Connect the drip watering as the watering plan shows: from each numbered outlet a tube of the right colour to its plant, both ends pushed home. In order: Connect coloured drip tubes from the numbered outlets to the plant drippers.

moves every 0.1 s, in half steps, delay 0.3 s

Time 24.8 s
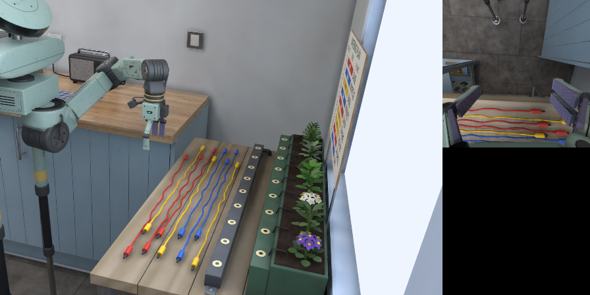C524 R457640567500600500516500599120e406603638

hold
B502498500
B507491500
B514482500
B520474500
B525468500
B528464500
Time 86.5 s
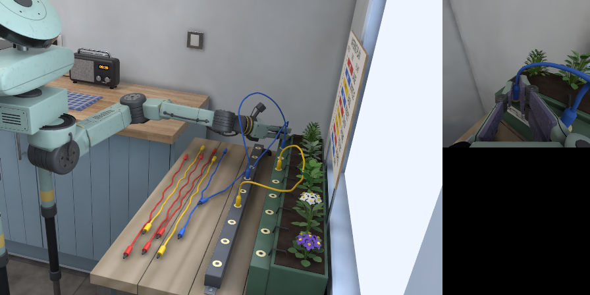C524 R569629591590522538539500408011e434626607

hold
hold
hold
R499502503501500502510
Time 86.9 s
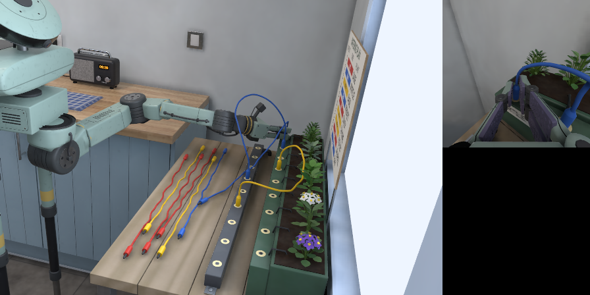C524 R569629591590522538539500408011e434626607

hold
hold
hold
R499498498
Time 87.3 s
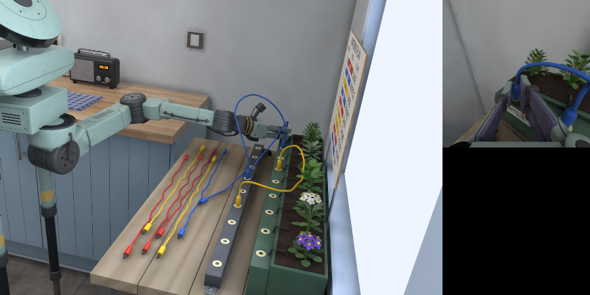C524 R569630591590523538539500408018e433626608

R487492494
R473482488
R463454484
R463428484e473452502
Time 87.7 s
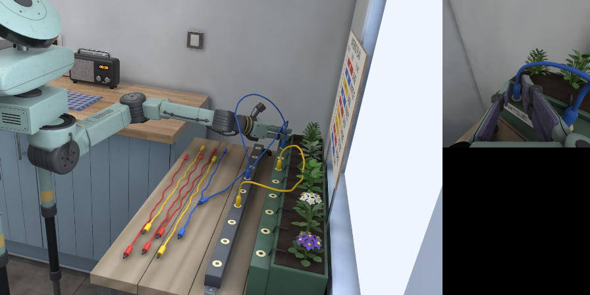C524 R568629591590523538539500408021e433625608

R475408487e483440493
R490402495e493442485
R487414485490496503500
R474432464479494507500e509468482
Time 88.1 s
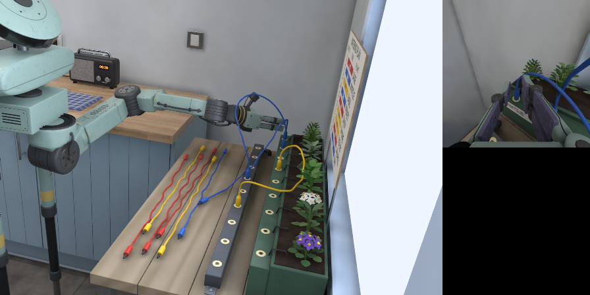C524 R561615588590522538539500408021e428616608

R458460442468490512500e524490482
R448488429462488519500e527492481
R438508413457486522500e527480474
R427514397454482525500e530474469
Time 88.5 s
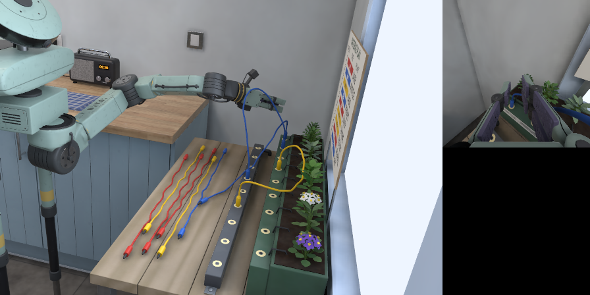C524 R555600580587532538543489410021e430609604

R418526388453480530500e533476466
R414540383454478534500e540480462
R411552381457476537500e539480458
R410560378458476539500e540482456
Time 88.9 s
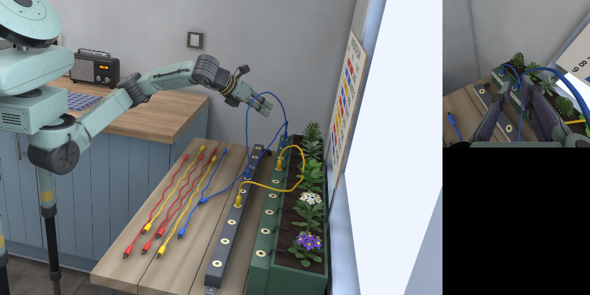C524 R540603560575559532556470423021e436605598

R415566387463474541500e545494456
R416572390463472543500e553508456
R425576402468470544500e548514459
R435576414472468543500e538512467
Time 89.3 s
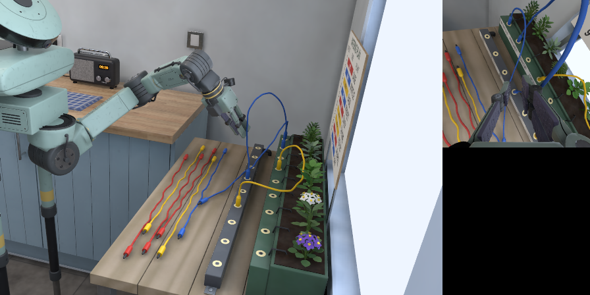C524 R521615534550584521577468444021e445602590

R443574426473466540500e535520472
R456570443476468537500e526522483
R474564466481470531500e509512495
R489558485485472526500e503512503
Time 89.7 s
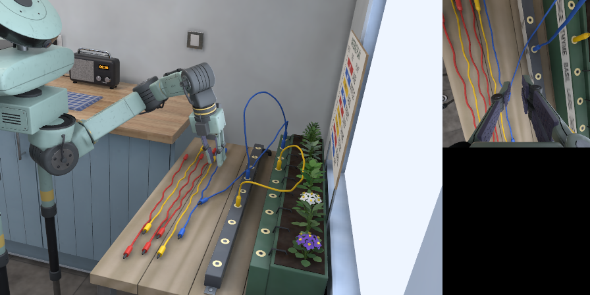C524 R506630515520598509594484469021e453605583

R497546499490482516500e502518508
R501536502
R500522500
hold
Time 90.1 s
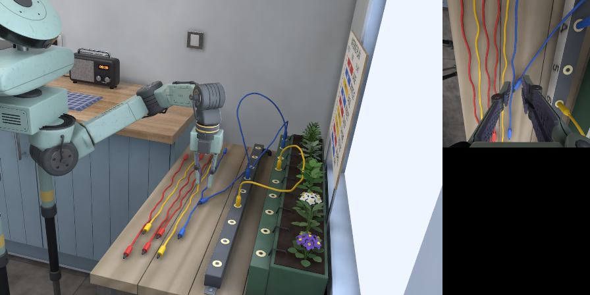C524 R503642511501600501599499488021e455608583

R500502500
hold
hold
hold
hold
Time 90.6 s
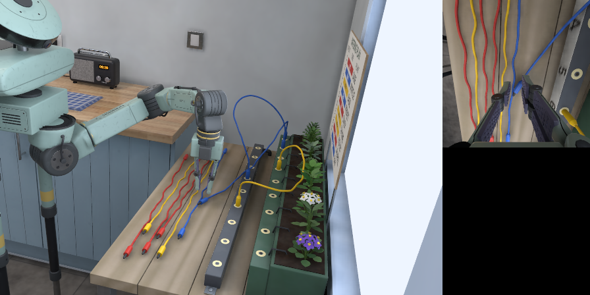C524 R503645511500600500599500488021e455609583

hold
hold
hold
hold
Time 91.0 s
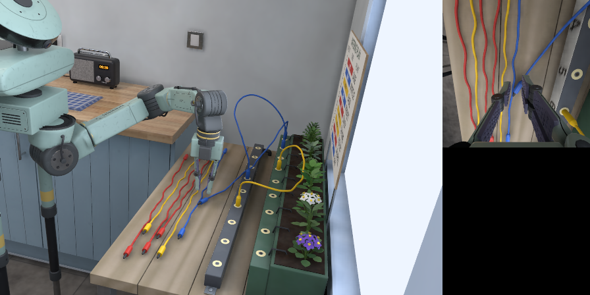C524 R503645511500600500599500488021e455609583

hold
R502500499500508500495
R503500497500516500500
R505500496501522502500
R507500496500528500500
R507500496500534500500e508506493
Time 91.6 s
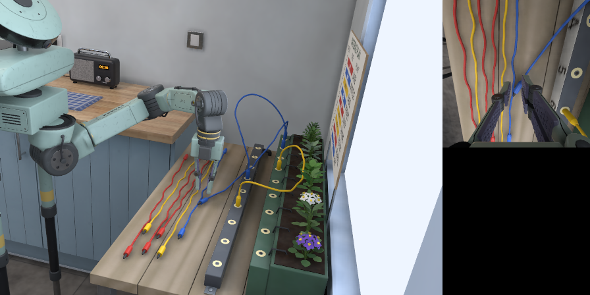C524 R503645511500600500598500483016e456610583

R507500496500536500500e506502494
R507504496500534500500e501494496
R507512496500530500500e497488497
R505516496500526500500e497492499
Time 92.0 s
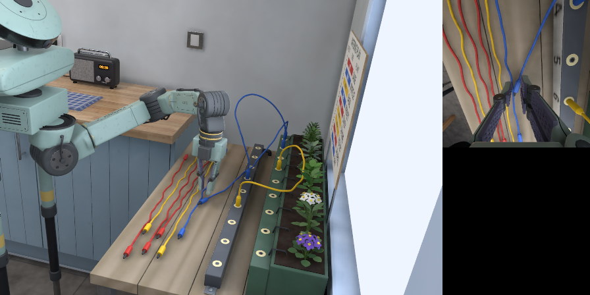C524 R505645510500600500592500460016e457611582

R503520497500520500500
R502522499500510500500
R502522499
R500518500
